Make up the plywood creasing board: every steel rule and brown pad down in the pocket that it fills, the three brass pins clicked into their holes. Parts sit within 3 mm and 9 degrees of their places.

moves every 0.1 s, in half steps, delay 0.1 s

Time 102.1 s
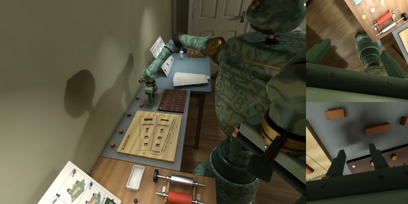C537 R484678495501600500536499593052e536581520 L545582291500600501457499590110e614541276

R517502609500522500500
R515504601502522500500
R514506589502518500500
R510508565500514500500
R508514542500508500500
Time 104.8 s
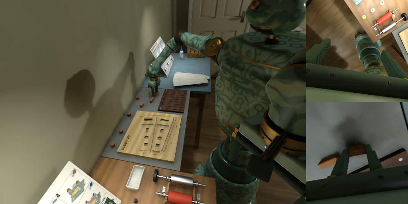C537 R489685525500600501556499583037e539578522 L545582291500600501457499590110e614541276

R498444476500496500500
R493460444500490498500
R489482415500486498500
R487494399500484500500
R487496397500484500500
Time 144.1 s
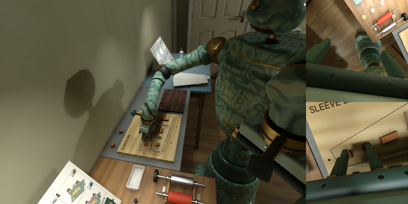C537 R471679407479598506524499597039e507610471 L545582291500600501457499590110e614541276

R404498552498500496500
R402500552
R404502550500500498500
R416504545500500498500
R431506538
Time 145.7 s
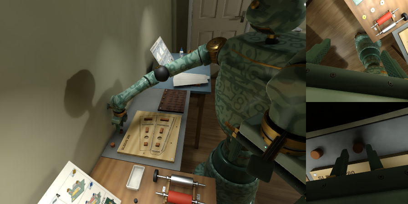C537 R434682428484599505524499597039e503607460 L545582291500600501457499590110e614541276

R500520500
R502516500
R502510500
hold
hold
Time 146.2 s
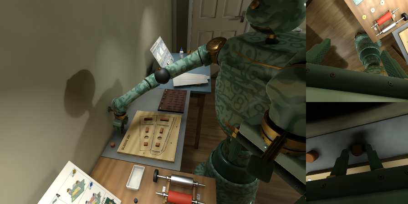C537 R435687428484599505524499597039e504609457 L545582291500600501457499590110e614541276

hold
R500500502500500500461
hold
hold
hold
R502488500
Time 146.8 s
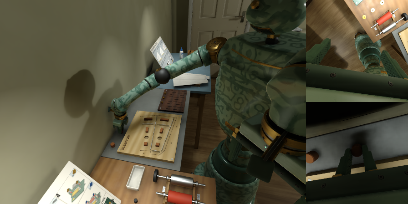C537 R434688428484599505524499597023e504609457 L545582291500600501457499590110e614541276

R502472500
R504454500
R512442497
R535448489
R568470474
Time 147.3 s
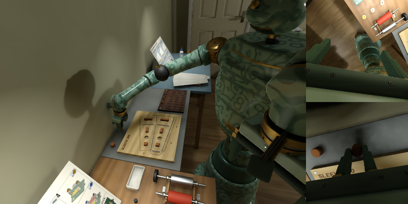C537 R435679427483598505524499597023e503606463 L545582291500600501457499590110e614541276

R591488466e510496551
R599498463e510498541
R599500463
R599504463
R593506464
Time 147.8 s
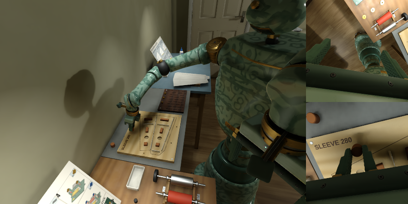C537 R454675420483598505524499597023e506606475 L545582291500600501457499590110e614541276

R582508469
R560512477
R537518487
R519516492
R508508497
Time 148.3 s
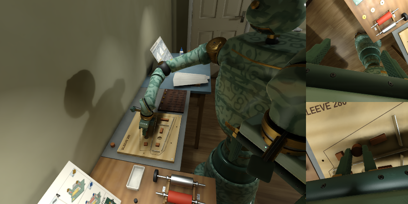C537 R475677412483598505524499597023e507608476 L545582291500600501457499590110e614541276

hold
hold
R500510500
R500520500
R502520500
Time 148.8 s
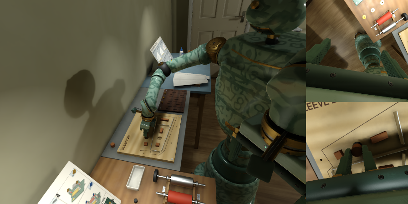C537 R476679411484599505524499597023e508609476 L545582291500600501457499590110e614541276

R502514500
R500512500
R500512502
R500514502
R500514500
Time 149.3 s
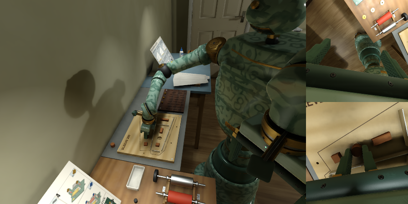C537 R476684411484599505524499597023e508611475 L545582291500600501457499590110e614541276

R502508500
hold
hold
hold
R500502500500500500510
hold
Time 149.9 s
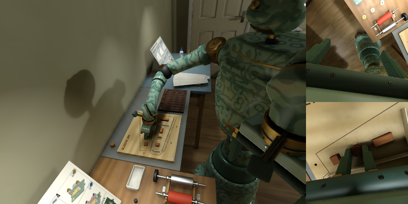C537 R476685411483598505524499597023e509612475 L545582291500600501457499590110e614541276

hold
hold
R502490502
R502472502
R486464497500498502506
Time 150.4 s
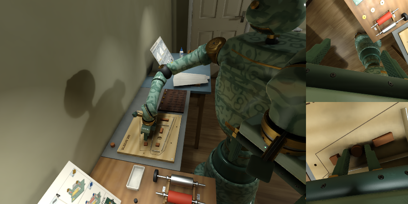C537 R476685411483598505524499597033e509612475 L545582291500600501457499590110e614541276

R457468492501494506500
R431476486501490510500
R410486482501488512500
R400492478501486516500
R398496479502484518500
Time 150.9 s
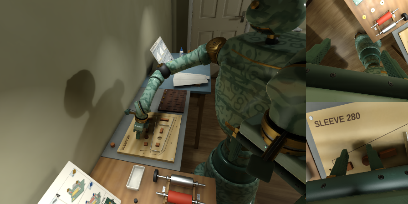C537 R462678409477597504517500598039e506609470 L545582291500600501457499590110e614541276

R398496479502484518500
R396498479502484518500
R404500480499484516500
R416502481499486514500
R437508485501490512500
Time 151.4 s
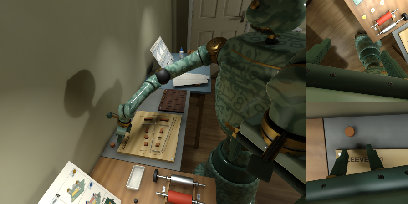C537 R436678404464593501503500600039e504609454 L545582291500600501457499590110e614541276

R461512491501494510500
R482512496
hold
hold
hold
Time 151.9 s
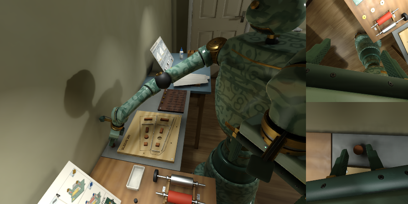C537 R426681401459591500498499600039e504609443 L545582291500600501457499590110e614541276

hold
R500510502
R500520504
R502524502
R502520502
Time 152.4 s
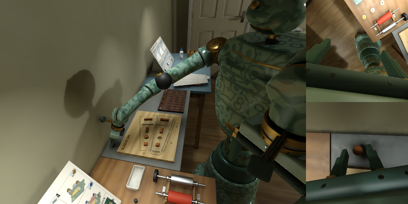C537 R426683402458591500498500600039e505610442 L545582291500600501457499590110e614541276

R502514500
R500510500
hold
hold
hold
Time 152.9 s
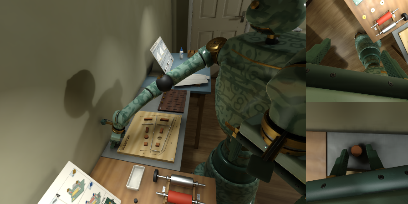C537 R426687402458591500498499600039e506611439 L545582291500600501457499590110e614541276

R500498500500500500461
hold
hold
hold
R502488500
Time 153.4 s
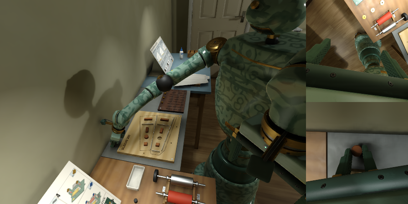C537 R426687402458591500498499600023e506611438 L545582291500600501457499590110e614541276

R502472500
R506454503e486482545
R516442505e483478560
R543450506500504500500
R575472510500508500500
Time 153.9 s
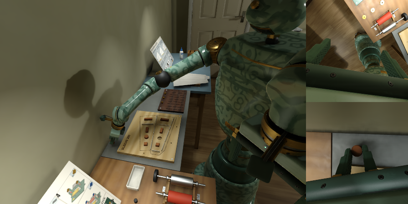C537 R428678402458591500498500600023e503608448 L545582291500600501457499590110e614541276

R599490512500510498500
R607498513500512498500
R609500513502512498500
R609500513502512498500e510504543
R607502513502512498500
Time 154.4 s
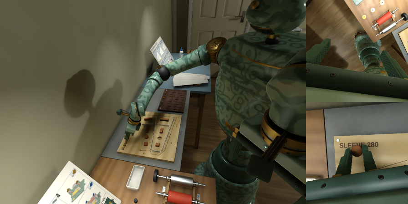C537 R452674404457590503507500600023e505610467 L545582291500600501457499590110e614541276

R607504513500512498500
R609506513500512498500
R609506513502514498500
R601506509502512498500
R587508509502510498500
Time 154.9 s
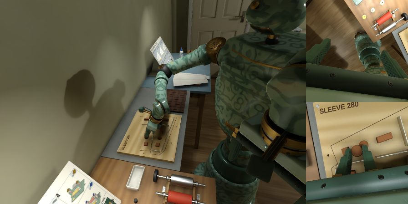C537 R480674407458591508518500598023e509612474 L545582291500600501457499590110e614541276

R567512506500508500500
R543518504
R522516502500502500500
hold
hold
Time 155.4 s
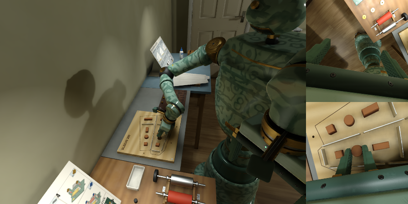C537 R495677409459591510523500597023e511616475 L545582291500600501457499590110e614541276

hold
R500510500
R502520500
R502520500e501502494
R502516500
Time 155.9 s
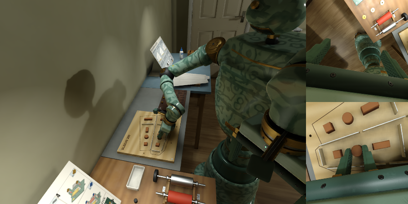C537 R495680409459591510524500597023e512617474 L545582291500600501457499590110e614541276

R500512500500500500500
R500514502
R500514502
R502514500
R502508500
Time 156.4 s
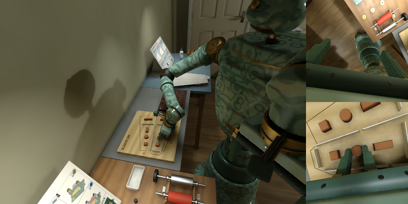C537 R495684409459591510524500597023e512618474 L545582291500600501457499590110e614541275

hold
hold
R502504500500500498510
hold
hold
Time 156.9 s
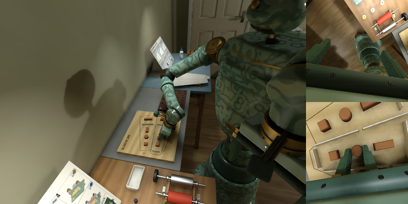C537 R495685409459591510524500597033e512619473 L545582291500600501457499590110e614541275

hold
R500496500
R500482502
R501466508500500500495
R503468534500500496500
R505478564499500490500
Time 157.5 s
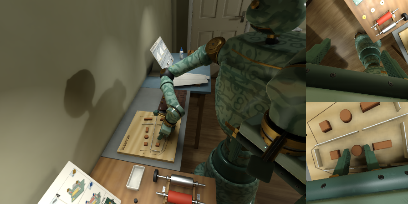C537 R495682409459591510524500597028e512617474 L545582291500600501457499590110e614541275

R507490588497502486500
R508496600497502486500
R507496606497500486500
R507496606497500484500
R509498606497500484500
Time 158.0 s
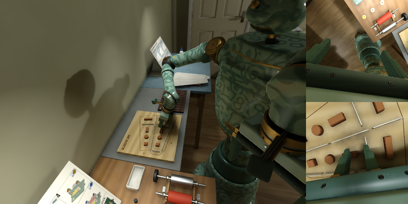C537 R497679432469595508524499597028e518606497 L545582291500600501457499590110e614541275

R509500606497500484500
R509500606497500484500
R509500604497500484500
R507500604497500484500
R507500606497500484500
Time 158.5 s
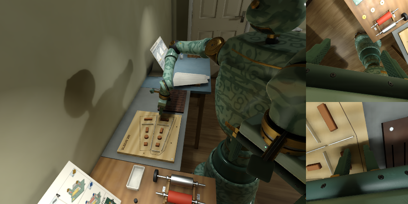C537 R499678457482598505524499597028e531589516 L545582291500600501457499590110e614541275

R507502606497500484500
R509502604497500486500
R508504592497500486500
R507506578497500488500
R504510552
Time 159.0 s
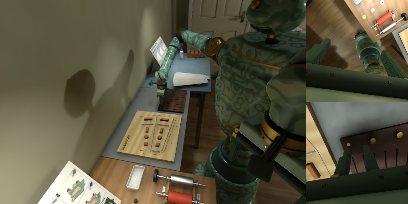C537 R502679486497600501524499597028e541574523 L545582291500600501457499590110e614541275

R503514530500500496500
R501510514
R500504504
hold
hold
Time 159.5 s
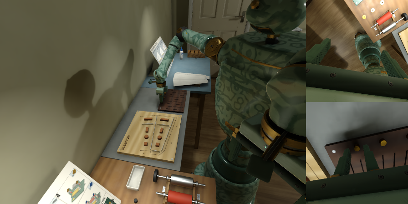C537 R502682494501600500524499597028e542573523 L545582291500600501457499590110e614541275

hold
hold
hold
R502500498
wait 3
R500506500
R500514500
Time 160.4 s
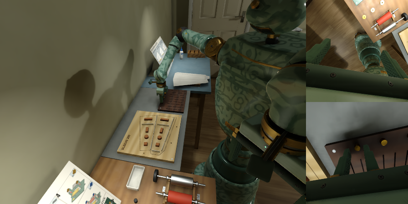C537 R502682494501600501524499597028e542573523 L545582291500600501457499590110e614541276

R502520500
R502520500
R500514502
R500510502
hold
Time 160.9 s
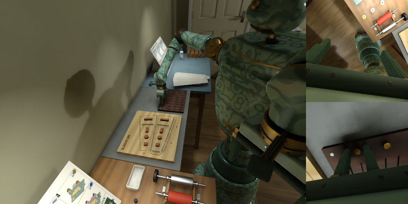C537 R502686494501600501524499597028e540576523 L545582291500600501457499590110e614541275

hold
hold
R500498500500500500472
hold
hold
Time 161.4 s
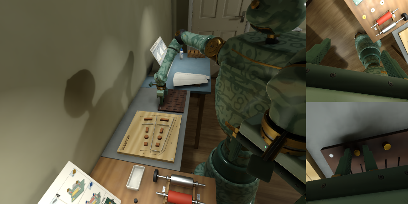C537 R502687494501600501524499597013e540577523 L545582291500600501457499590110e614541275

hold
R502490500
R502472500
R499458490
R494454476
R488462451
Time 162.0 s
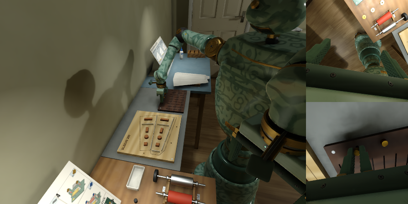C537 R502682493500600501524499597012e541574523 L545582291500600501457499590110e614541276

R479478423
R476490404
R473496400
R473496398
R475498398e448554458
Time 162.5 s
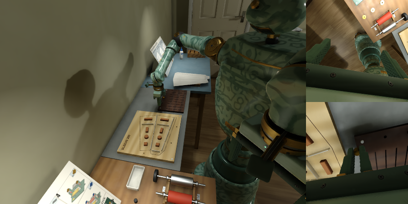C537 R497676474501600501524499597012e535581520 L545582291500600501457499590110e614541276

R475498398
R473496400
R475498400
R475500400
R475500400
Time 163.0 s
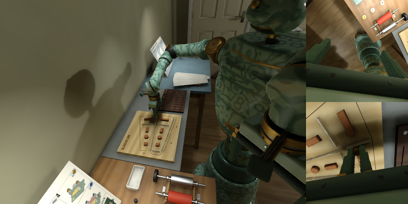C537 R490676447501600501524499597012e521595506 L545582291500600501457499590110e614541276

R473498400
R475498400
R475500400
R473500400
R473500398
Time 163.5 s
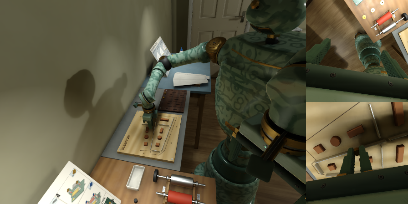C537 R483676420501600501524499597012e509605485 L545582291500600501457499590110e614541276

R475502398
R475502400
R476502408
R479504419
R485508439
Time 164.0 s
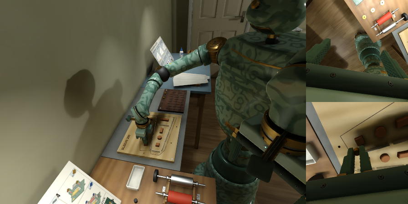C537 R476677393501600501524499597012e504608458 L545582291500600501457499590110e614541276

R489514461
R494514482
hold
R500500500
hold
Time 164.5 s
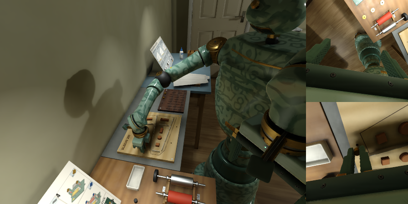C537 R473680384501600501524499597012e504610447 L545582291500600501457499590110e614541276

hold
R500510502
R500518502
R502518500
R500514500
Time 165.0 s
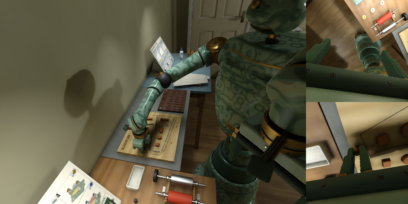C537 R473682384501600501524499597012e505611447 L545582291500600501457499590110e614541275

R500514500
R502514500
R502514500
R500516500
R500518500
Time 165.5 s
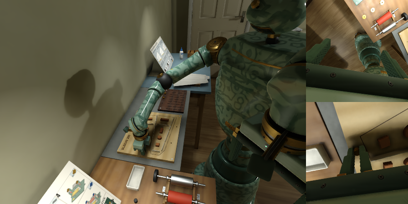C537 R473685384500600501524499597012e506612446 L545582291500600501457499590110e614541276

R500518500
hold
hold
R500504500
R500498500
R500496500
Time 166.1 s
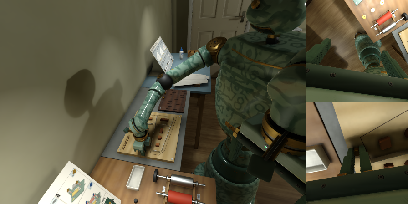C537 R473686384500600501524499597012e506613445 L545582291500600501457499590110e614541275

hold
hold
R500496498500500500510
hold
hold
hold
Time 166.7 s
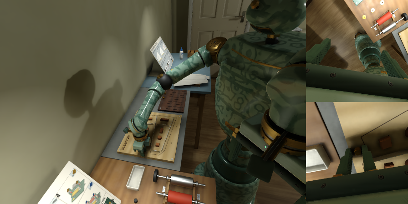C537 R473686384501600501524499597022e506613445 L545582291500600501457499590110e614541276

R502488502
R502470504
R506464520500500500506
R514472549
R521484581
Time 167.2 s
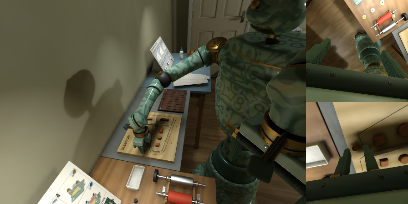C537 R474680386500600501524499597028e505611448 L545582291500600501457499590110e614541275

R527492602
R530496612
R530498612
R530500612
R532500612
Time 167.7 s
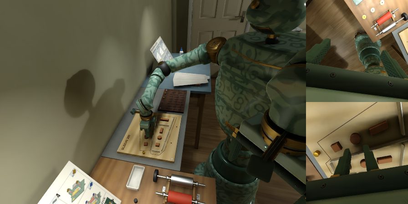C537 R480678410500600500524500597028e507608476 L545582291500600501457499590110e614541275

R532500614
R530500614
R530500612
R530500612
R530500612
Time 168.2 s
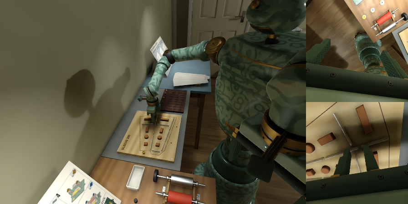C537 R489678443500600500524500597028e518600501 L545582291500600501457499590110e614541275

R530500612
R529502610
R527502610
R529502610
R529500610
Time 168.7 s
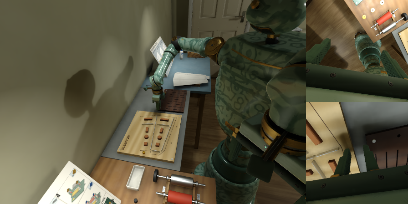C537 R495678469500600501524499597028e533585518 L545582291500600501457499590110e614541275

R527502610
R528502612
R527504604
R524504590e531472511
R518508569500500500500
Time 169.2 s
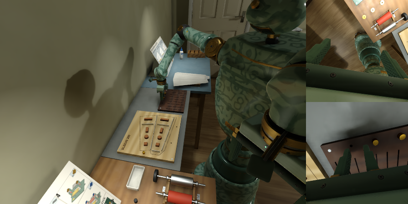C537 R503679498501600501524499597028e543570524 L545582291500600501457499590110e614541275

R510514543
R506514522
R503506508
hold
hold
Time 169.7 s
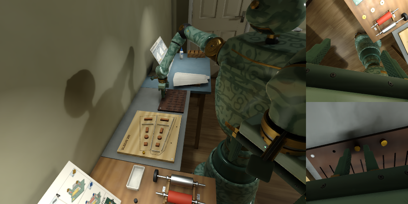C537 R506682509501600500524499597028e546569525 L545582291500600501457499590110e614541275

hold
R500506500
R502514500
R502518500
R500518500
R500516500
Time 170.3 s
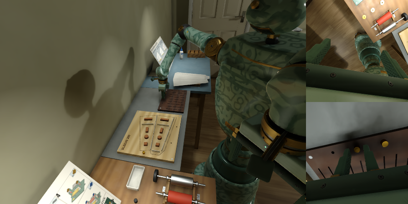C537 R506684509501600501524499597028e545570525 L545582291500600501457499590110e614541276

R500510500
R500504502
hold
hold
R502500500500500500472
